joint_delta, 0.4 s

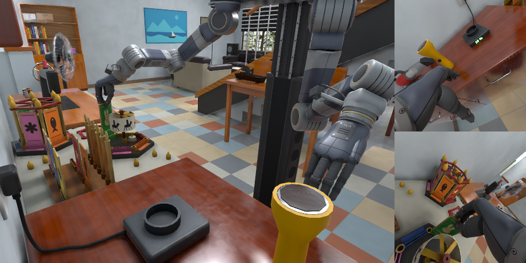R joints 64 56 -85 92 10 -89 81, 524 -420 922, 8 -13 -99, 51 -85 16, 0, tips 17 40 124, 26 54 126, 6 52 125, -10 43 56, -22 42 51. L joints 28 1 22 117 27 -93 -43, 351 379 894, 0 0 -100, -100 0 0, 96, tips 15 12 123, 21 -106 124, 4 -106 125, -13 -107 122, -28 -104 102. Torso joints 620. Base. Camera 829 547 1181, -59 -72 -37, -78 63 1

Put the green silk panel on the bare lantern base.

R523507483513512532478500t505531484i495485493m498481488r500499500l500500500 L500499500498500502499500 T501 B500500500
